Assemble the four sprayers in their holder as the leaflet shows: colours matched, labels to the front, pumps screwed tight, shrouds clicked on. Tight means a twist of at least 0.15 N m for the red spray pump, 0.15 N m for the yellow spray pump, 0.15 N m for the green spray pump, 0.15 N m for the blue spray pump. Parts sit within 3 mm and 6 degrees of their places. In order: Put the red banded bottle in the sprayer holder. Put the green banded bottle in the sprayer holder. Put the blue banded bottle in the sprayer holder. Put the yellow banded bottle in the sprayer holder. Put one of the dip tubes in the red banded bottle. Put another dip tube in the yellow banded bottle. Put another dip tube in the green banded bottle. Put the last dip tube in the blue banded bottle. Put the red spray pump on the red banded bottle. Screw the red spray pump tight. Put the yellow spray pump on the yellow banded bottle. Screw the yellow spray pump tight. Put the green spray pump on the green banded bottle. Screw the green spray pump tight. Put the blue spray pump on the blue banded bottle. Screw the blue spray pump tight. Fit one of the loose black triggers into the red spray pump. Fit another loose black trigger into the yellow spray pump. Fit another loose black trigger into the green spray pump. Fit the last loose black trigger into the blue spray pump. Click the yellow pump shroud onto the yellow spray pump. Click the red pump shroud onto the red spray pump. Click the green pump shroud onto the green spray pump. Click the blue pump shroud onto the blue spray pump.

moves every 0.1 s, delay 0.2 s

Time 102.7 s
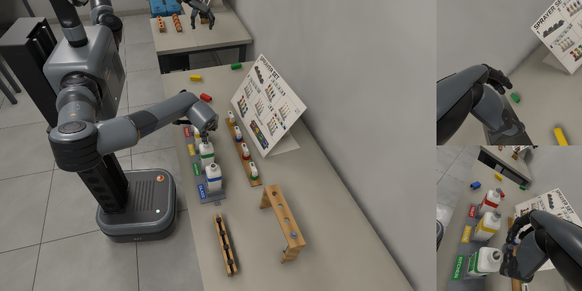C550 R486688422499600500519500598008t518528608i525561610m506544563r486543557e423608343 L478658586500600500400500493068t517496624i527411625m506411625r487459566e364600578

R499511500
R499508500
R500504500
hold
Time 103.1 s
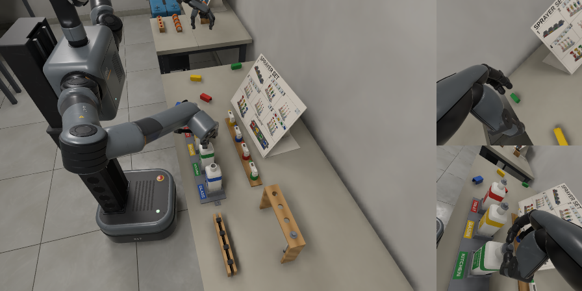C550 R486696422499600500519500598008t518528608i525561610m506544563r486543557e425611343 L478658586500600500400500493068t517496624i527411625m506411625r487459566e364600578

hold
Rt501504498i500494497
R500499500t500501499i500498499
R500498500t500499500i500501500
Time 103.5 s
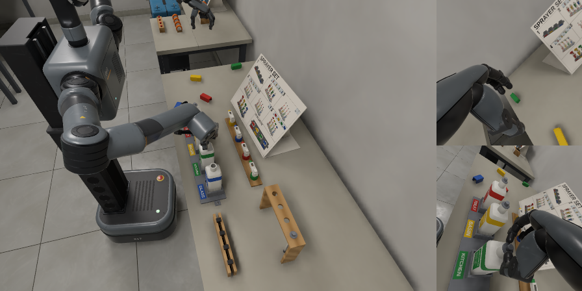C550 R486697422499600500519500598008t518528608i525561610m506544563r486543557e426611343 L478658586500600500400500493068t517496624i527411625m506411625r487459566e364600578

R500496500t500498500i500502500
R500487499t500497500i500502500
R502478497500501500500t500495500i501507500m500499503r500499503
R510474486500507500500t500491500i501512500m500499507r500499505
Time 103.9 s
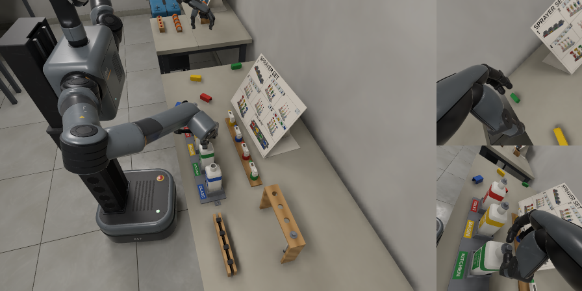C550 R486695422499600500519500598010t518527608i525562610m506544563r486543557e425611343 L478658586500600500400500493068t517496624i527411625m506411625r487459566e364600578

R519474474500513500500m500499509r500499505
R525483467500516500500t500496499i501507499m500500506r500499505
R528492463500518500500i500502499m500501505r500499505
R528499462500518501500t500501500r500499504
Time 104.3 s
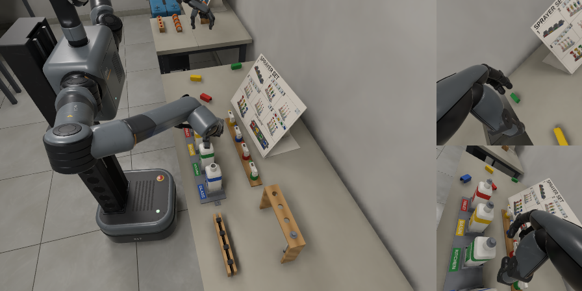C550 R492685414500600500532500595024t518518608i526573610m506543571r487542562e420608341 L478658586500600500400500493068t517496624i527411625m506411625r487459566e364600578

R528501462500518500500
R529501462500519500500m500500501e499498500
R528501462500519500500
R528502463499518500500
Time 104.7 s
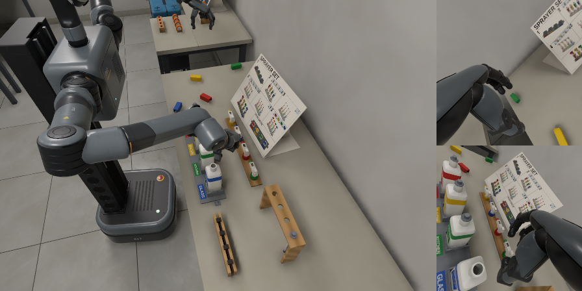C550 R504684397499600501557500582024t518518608i526574609m506544574r487541566e417609340 L478658586500600500400500493068t517496624i527411625m506411625r487459566e364600578

R528503462499518500500
R529502462499518499500
R528502463500519499500
R528501463500519499500
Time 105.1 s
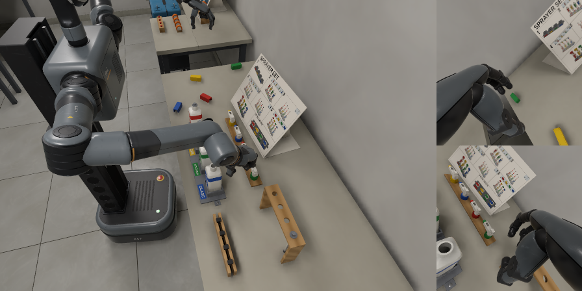C550 R517685380498600501578501563024t518518608i526574609m506544575r487541566e419609341 L478658586500600500400500493068t517496624i527411625m506411625r487459566e364600578

R528501463499518500500
R528502462499518500500e516501507
R528502463499519500500
R529501463499519499500
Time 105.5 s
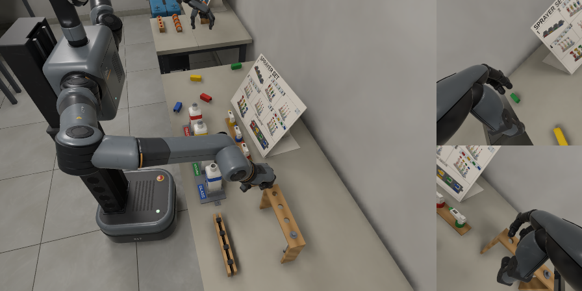C550 R529686364498600501592501538024t518518608i526574609m506544575r487541566e423611342 L478658586500600500400500493068t517496624i527411625m506411625r487459566e364600578

R528502462499518499500
R528502462499518499500
R529502463500518500500
R529505464500518500500
